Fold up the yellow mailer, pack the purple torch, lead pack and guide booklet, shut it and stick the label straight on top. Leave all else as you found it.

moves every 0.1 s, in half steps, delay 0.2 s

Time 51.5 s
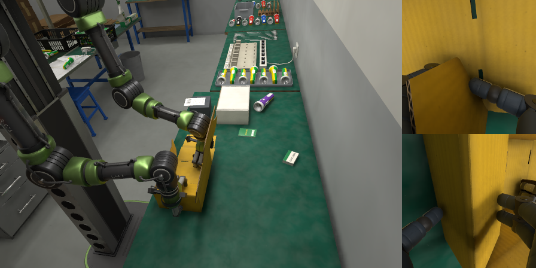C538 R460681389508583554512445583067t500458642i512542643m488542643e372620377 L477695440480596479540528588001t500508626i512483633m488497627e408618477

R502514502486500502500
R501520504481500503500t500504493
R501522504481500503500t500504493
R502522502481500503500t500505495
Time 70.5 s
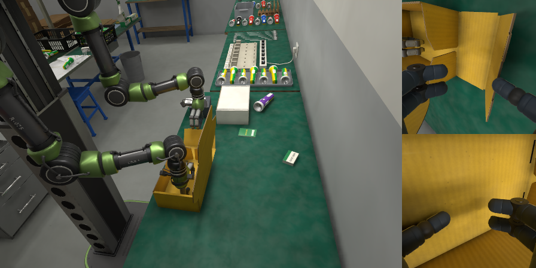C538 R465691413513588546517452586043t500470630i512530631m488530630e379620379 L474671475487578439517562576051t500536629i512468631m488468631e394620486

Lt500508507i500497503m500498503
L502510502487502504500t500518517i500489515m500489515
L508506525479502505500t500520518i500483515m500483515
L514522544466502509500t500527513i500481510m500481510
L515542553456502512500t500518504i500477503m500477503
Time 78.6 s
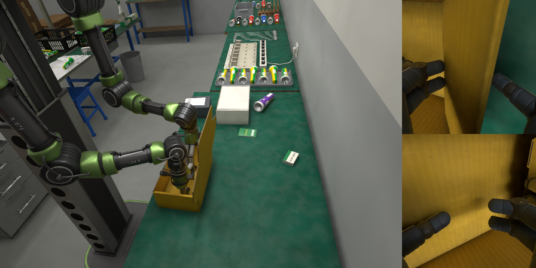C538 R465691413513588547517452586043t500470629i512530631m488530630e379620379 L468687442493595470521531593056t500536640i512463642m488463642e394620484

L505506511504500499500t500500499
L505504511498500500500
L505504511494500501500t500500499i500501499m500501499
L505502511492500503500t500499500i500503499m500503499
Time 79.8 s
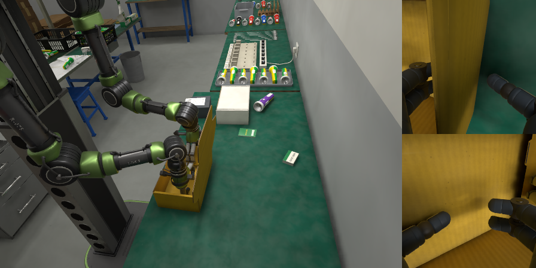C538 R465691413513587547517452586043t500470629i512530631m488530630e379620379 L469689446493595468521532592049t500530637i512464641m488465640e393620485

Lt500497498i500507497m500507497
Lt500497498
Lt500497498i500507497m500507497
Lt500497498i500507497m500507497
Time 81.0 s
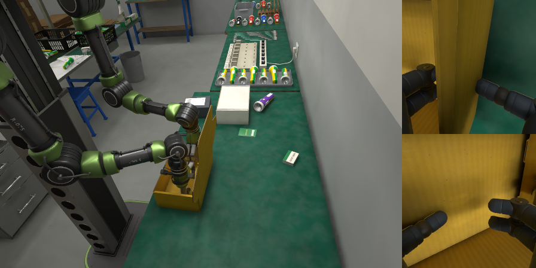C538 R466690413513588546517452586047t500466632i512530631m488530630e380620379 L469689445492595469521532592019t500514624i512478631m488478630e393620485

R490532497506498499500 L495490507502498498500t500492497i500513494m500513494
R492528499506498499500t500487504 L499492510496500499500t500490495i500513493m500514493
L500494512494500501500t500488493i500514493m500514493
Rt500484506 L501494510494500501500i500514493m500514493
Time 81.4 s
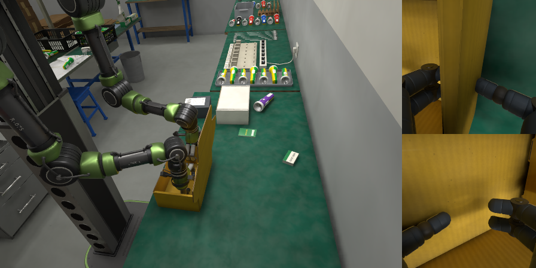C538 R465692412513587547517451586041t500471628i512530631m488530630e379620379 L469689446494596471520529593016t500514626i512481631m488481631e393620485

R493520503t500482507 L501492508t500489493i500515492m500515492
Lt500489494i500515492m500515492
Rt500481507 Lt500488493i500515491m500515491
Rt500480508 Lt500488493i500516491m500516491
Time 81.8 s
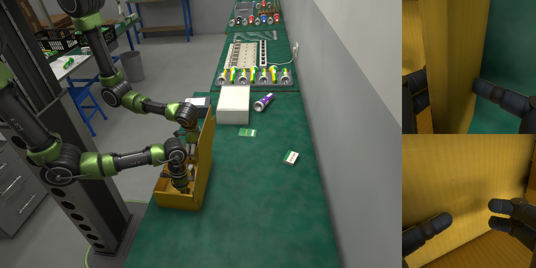C538 R465692412513587548516450585040t500473627i512530631m488530630e379620379 L469689446493595469520532593010t500511625i512483631m488483631e392620485

Lm500516491
hold
Lt500488492
Rt500479507 L501492504t500489493m500514491
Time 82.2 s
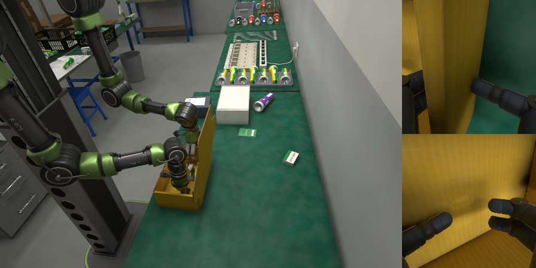C538 R465692412513587548516451585040t500472628i512530631m488530630e379620379 L469689447493595469520532593008t500510625i512485632m488485632e392620485

L499500506496498499500t500492495i500512493m500512492
L497510506492498501500t500494497i500510494m500510494
L495516505490498501500t500495498i500509495
Rt500479507 L495522505492498503500m500509494
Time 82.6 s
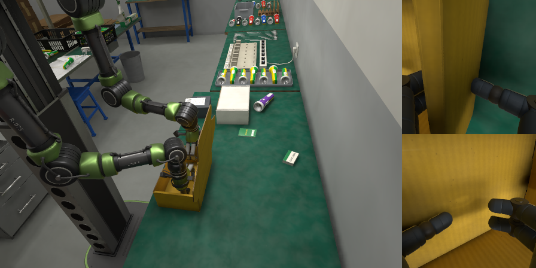C538 R465692412513587548516451585040t500472628i512530631m488530630e379620379 L469690447493594468520533592007t500509625i512485632m488485632e392620485

L495528505t500497500i500508496m500508495
L495532503t500499501i500507497m500507496
Rt500478506 L496534501498500502500t500500502i500506498m500506498
L496534501
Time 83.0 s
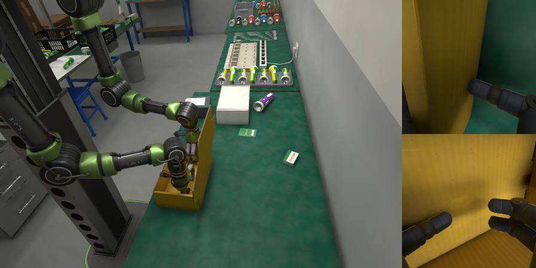C538 R465692412513587548516451585040t500472628i512530631m488530630e379620379 L469691447493593464519537591004t500507623i512486630m488486629e392620486

L495536503i500506497
L495538503
hold
hold
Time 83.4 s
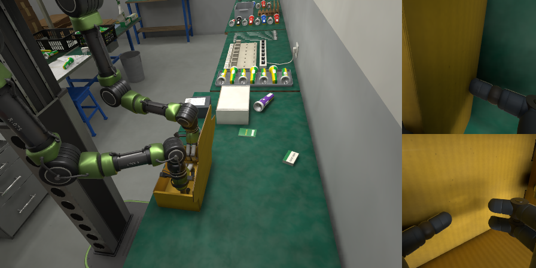C538 R465692412514587548516450585041t500472628i512530631m488530630e379620379 L469692447494593464519536591004t500508624i512487629m488486629e392620485

Rt500478506
Li500505498
hold
hold
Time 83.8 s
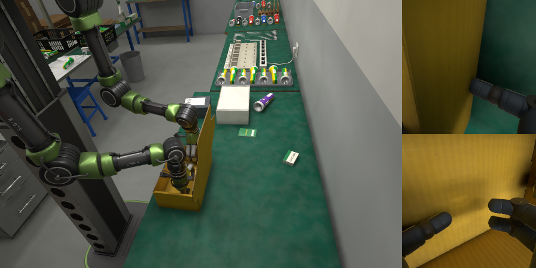C538 R465692412514587548516450585041t500472628i512530631m488530630e379620379 L469693447494593465519536591004t500508624i512487629m488487629e392620485

R495514503 L497526504t500500501i500503499m500504499
R493500503 L499518506t500500501i500501500m500501500
R493478503t500478506 L501510506t500501500i500499500m500499500
R494456499 L499502506t500503500i500498500m500498500
R496430499 L499492504t500504501i500497500m500497500
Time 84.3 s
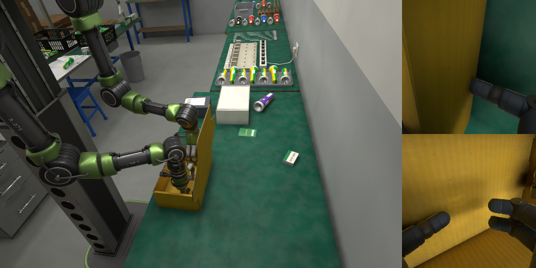C538 R465691413514586548516450585044t500468631i512530631m488530630e379620379 L469693447494593465519536591005t500508624i512486629m488486630e392620485

R498408500t500493500 L499484504t500508502i500494500m500494500
R498392502t500509497 L500468500498500502500t500517504i500484500m500484500
R494392499t500515495 L498454498502500500500t500525513i500477510m500477510
R472414486504498499500t500514496 L496440497504500501500t500530519i500474516m500475516
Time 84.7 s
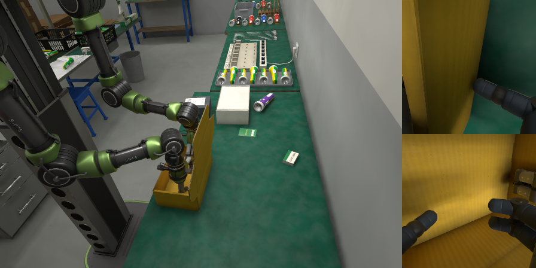C538 R465680413513586549516449585059t500453635i512530631m488530630e377620378 L469691448493593464519537591017t500515625i512480630m488481630e392620486

R448442468508494497500t500509497 L496430497506500499500t500524515i500481513m500482513
R418462450510492497500 L496426497506500499500
R400468439510492497500 L496426497506500499500t500509502i500494502m500493502
R384468433507494497500t500501500 L498428498506500499500
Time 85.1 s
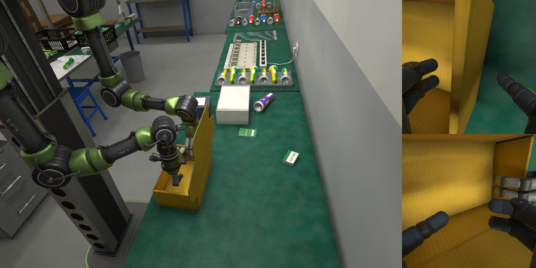C538 R460666410513585551514447584044t500468630i512530631m488530630e373620377 L469682447493594466519535592077t500547644i512452645m488453645e391620486

R377468432 L501434504506498499500i500497501
R373466431 L510452526510492499500
R375466431498500502500 L523474554514484498500
R378466436493504503500 L536490584519474497500
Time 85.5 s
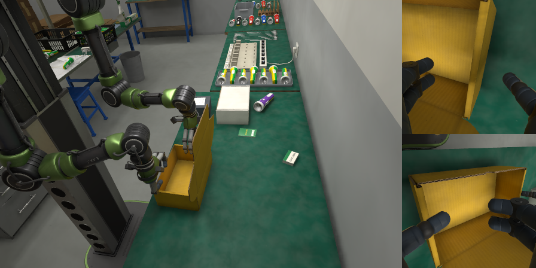C538 R442661399513583555511444582043t500470629i512530631m488530630e355618375 L469670448494595469518531593088t500553645i512447646m488448646e392620485

R385468441492506503500 L547496608523466495500
R398472449492506503500 L551498621525460492500
R415476459492506503500 L554496627528456490500
R445484474493504503500 L558494630528454488500
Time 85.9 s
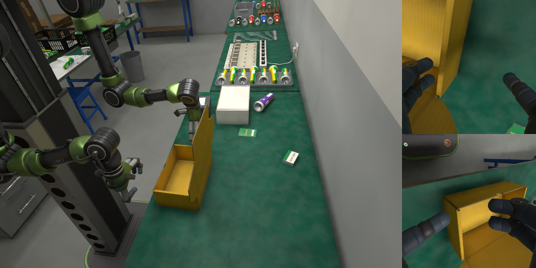C538 R423655388513584552513446583043t500470629i512530631m488530630e335612379 L476668461499598479505521598089t500553645i512447646m488448646e394620485

L560492630528452488500
L564490631526452488500
R496500499 L564488631524452485500
L564484631522452485500
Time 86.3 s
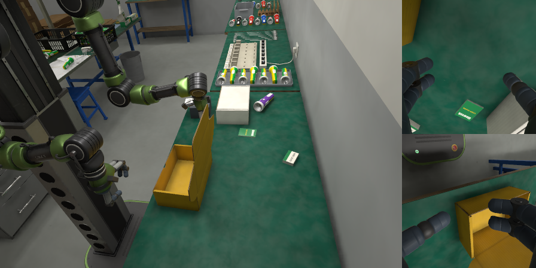C538 R414653384513586549516449585043t500470629i512530631m488530630e325607384 L485667482509599494480507598089t500553645i512447646m488448646e399620484

L562480628522452485500
L562478628520452485500
R498500500 L560476630518452484500
L560472630514452484500
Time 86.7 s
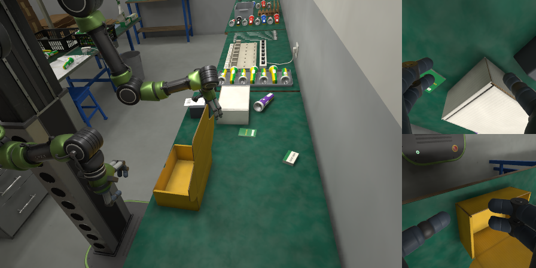C538 R414653384513586549516449585043t500470629i512530631m488530630e325607384 L496664504515598510455498589089t500553645i512447646m488448646e408619485

L558470628512454484500
L555468623510456485500
L548468616508460485500
L540470603506466487500
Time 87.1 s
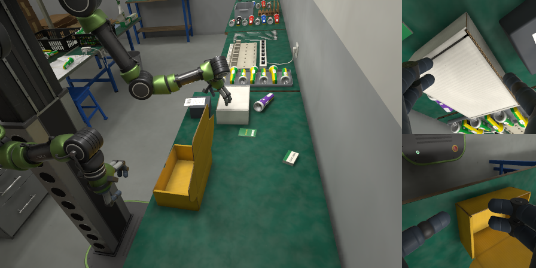C538 R414653384513586549516449585043t500470629i512530631m488530630e325607385 L506660525520596522433497574089t500553645i512447646m488448646e420616489

L532474585506472487500
L520482555
L510490528
hold
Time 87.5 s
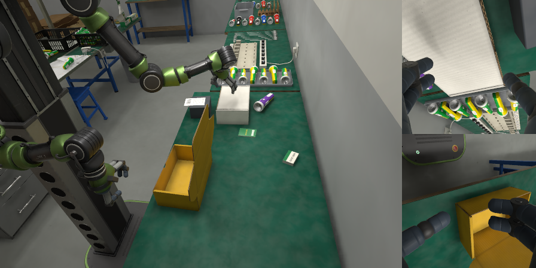C538 R414653384513586549516449585043t500470629i512530631m488530630e325607385 L513656542522593529420500560089t500553645i512447646m488448646e430611495

hold
hold
hold
hold
R496500499 L496498499
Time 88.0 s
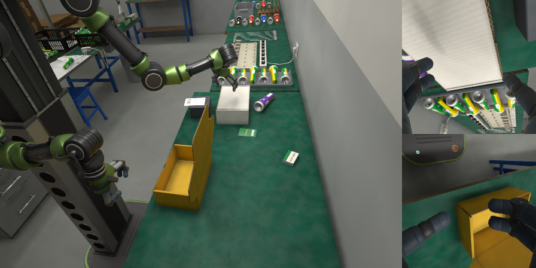C538 R414653384513586549516449585043t500470629i512530631m488530630e325607385 L514655544522593530419500558089t500553645i512447646m488448646e432610496

R494498499 L496496499
hold
hold
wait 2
B503501500
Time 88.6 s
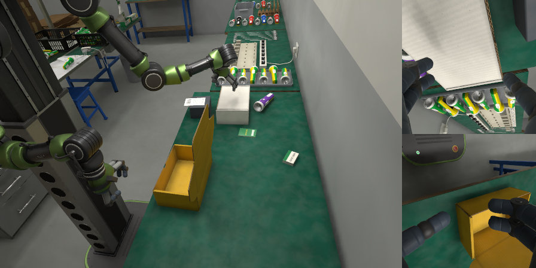C538 R413653384513586549516449585043t500470629i512530631m488530630e324607385 L514655544522593530419500558089t500553645i512447646m488448646e432610496

B512505499
B524511498
B536517497
B545522496
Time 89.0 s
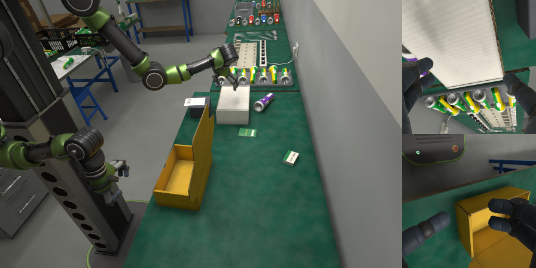C538 R416652384514586549516449585043t500470629i512530631m488530630e327607385 L516654544523593530419501558089t500553645i512447646m488448646e434610496

B551524495
B554525495
B553525495
B548523496
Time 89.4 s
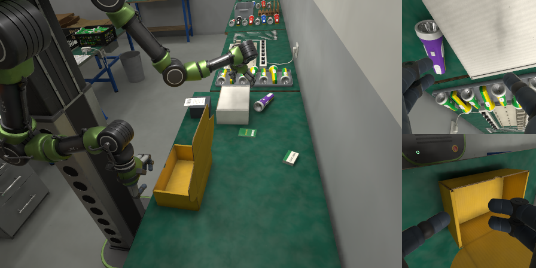C538 R438653390514586549517449584043t500470629i512530631m488530630e346607391 L540655548523593530420500560089t500553645i512447646m488448646e455610501

B541519496
B532515497
B520510498
B508504499
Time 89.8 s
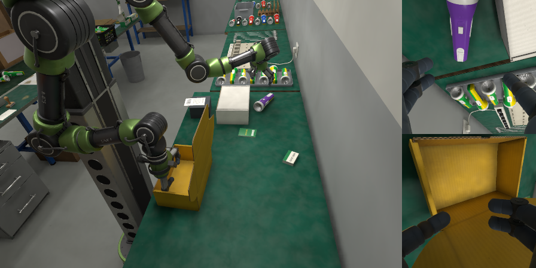C538 R459653395514586549518449584043t500470629i512530631m488530630e368607397 L564655552523593529420500560089t500553645i512447646m488448646e478610506

hold
hold
hold
hold
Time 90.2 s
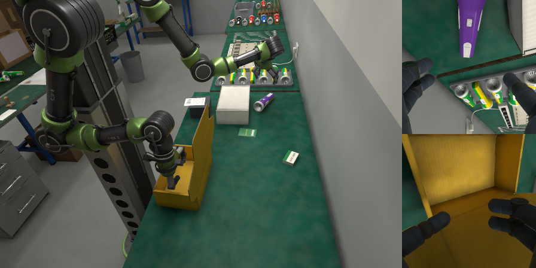C538 R462653395514586549518449584043t500470629i512530631m488530630e373606399 L567655552523593530420500561089t500553645i512447646m488448646e484610507

hold
hold
hold
hold
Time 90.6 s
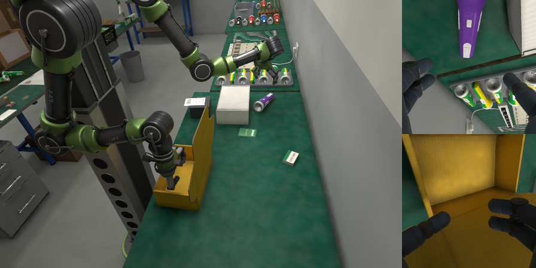C538 R462653395514586549518449584043t500470629i512530631m488530630e373607399 L567655552523593530421500561089t500553645i512447646m488448646e484610507

hold
hold
hold
hold
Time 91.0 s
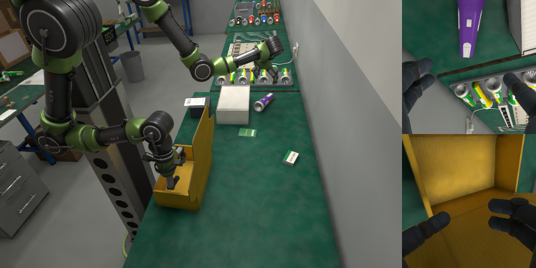C538 R462653395515586549518449584043t500470629i512530631m488530630e373607399 L567655552523593530421500561089t500553645i512447646m488448646e484610507

L499536496t500494500i500505500m500506500
L499574492
L499610490500498500500t500494500i500505500m500506500
L502626488t500494498i500505500m500506499
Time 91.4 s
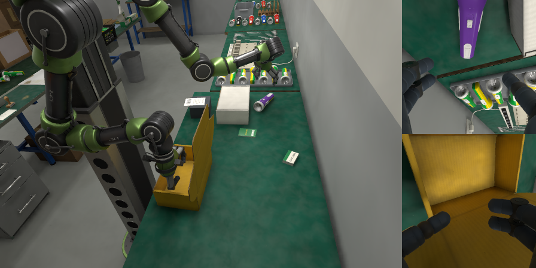C538 R462653395514586549518449584043t500470629i512530631m488530630e373607399 L567658552523593530420500561084t500551645i512449646m488450646e484610507

L501624490t500494496i500505499m500506497
L499614494t500493493i500505497m500507493
L498592498t500495493i500506494m500505493
L498570500t500495493i500506493m500504493
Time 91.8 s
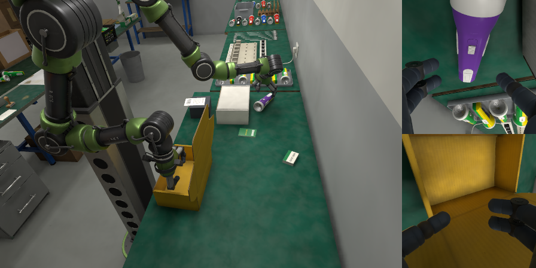C538 R462653395514586549518449584043t500470629i512530631m488530630e373607399 L568677551522593530420500560069t500543642i512455646m488458644e486609507

L498550502t500495493i500505493m500504493
L497536504t500495493i500504493m500505493
L501524504t500495495i500504493m500505494
L501516504t500495497i500504494m500505497
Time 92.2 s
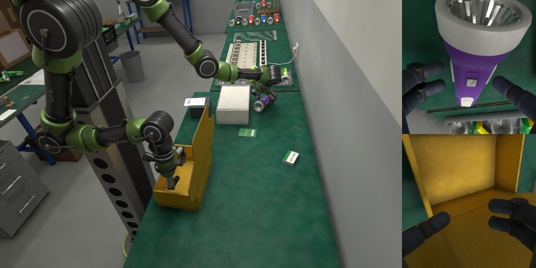C538 R462653395514586549518449584043t500470629i512530631m488530630e373607399 L568689551523593530420500560054t500536633i512463638m488465635e490607507

L502510502t500496499i500505496m500504499
L502506502t500495500i500505499m500505500
Lt500495500i500504500m500505500
Lt500500501i500505500m500505500
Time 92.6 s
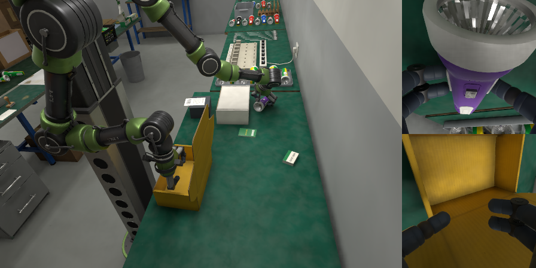C538 R462653395514586549518449584043t500470629i512530631m488530630e373607399 L569692551523593530420500560043t500530629i512469631m488471631e492605508

Lt500501500i500505500m500500499
Lt500497499i500501499m500502499
Lt500491496i500503498m500504498
L498500500t500487494i500506497m500507497
Li500507497m500508497
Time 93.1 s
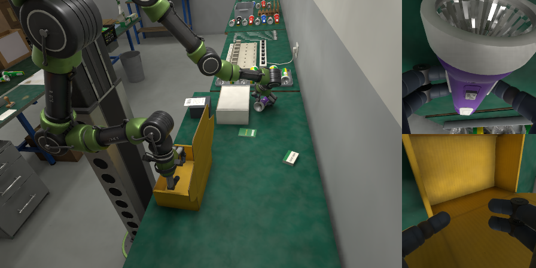C538 R462653395514586549518449584043t500470629i512530631m488530630e373607399 L569693551523593530420500560039t500529630i512473631m488473630e493605508

L498498500i500508497m500509497
L498490500t500490496
L498480500
L498464500
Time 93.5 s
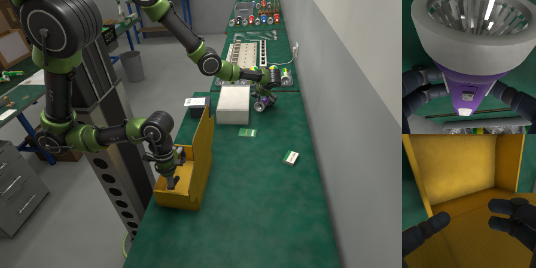C538 R462653395514586549518449584043t500470629i512530631m488530630e373607399 L569693551523593530420500560036t500526628i512473630m488473630e493605508

L498448500
L498430498
L498422498
L498440498
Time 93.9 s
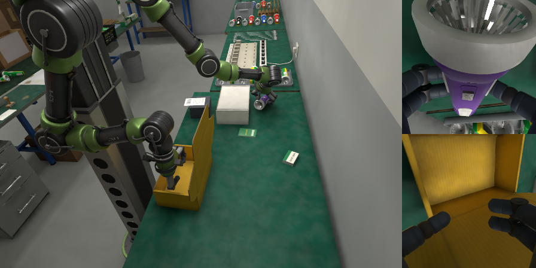C538 R462653395514586549518449584043t500470629i512530631m488530630e373607399 L569689552523593530420500560036t500526628i512473630m488473630e491606508

L498464500
hold
L498494500
hold
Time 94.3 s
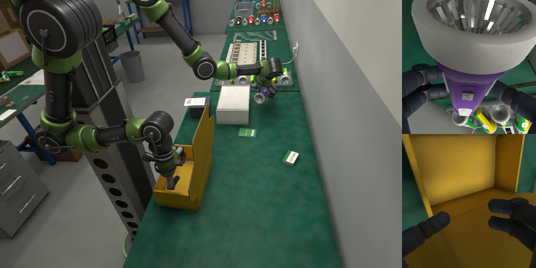C538 R462653395514586549518449584043t500470629i512530631m488530630e373607399 L569679551523593530420500560036t500526628i512473630m488473630e487608507

hold
R521490495500502500500 L491476480509494491500
R540482490 L481454461521488483500
R540484490500502500500 L467430435530482472500
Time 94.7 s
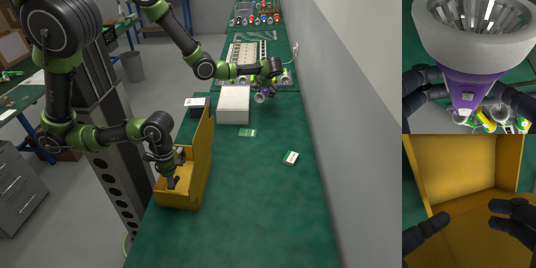C538 R462653395514586549518449584043t500470629i512530631m488530630e373607399 L569678551523593530420500560036t500526628i512473630m488473630e487609507

R523490491 L455416419533480464500
L439410406535486457500
L427410403533494454500
L415418401531504454500
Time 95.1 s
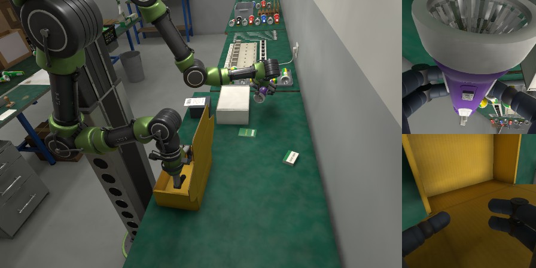C538 R468650394515586549519449584043t500470629i512530631m488530630e380610398 L564668542533582546415504553036t500526628i512473630m488473630e477614501

L407426402529516456500
L401434405526528457500
L396440408524540461500
L392446410521550467500
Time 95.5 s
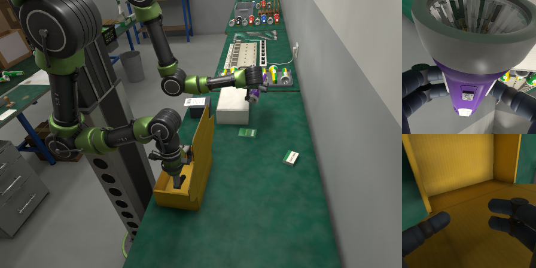C538 R468650394515586549519449584043t500470629i512530631m488530630e380611398 L551654525553562558419516557036t500526628i512473630m488473630e454619497

L388450411518560474500
L385454415515570480500
L387456417512578486500
L390460419511584494500
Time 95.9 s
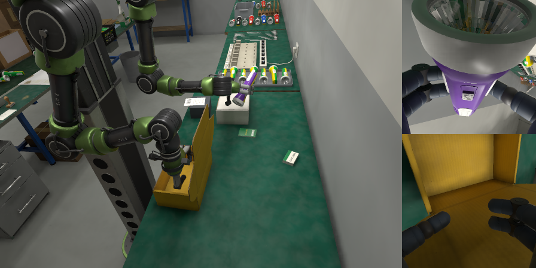C538 R468650394515586549519449584043t500470629i512530631m488530630e381611398 L534645510577544546442521579036t500526628i512473630m488473630e427618505

L394464422510588499500
L400472425511590506500
L405478428511590510500
L410482426512590512500
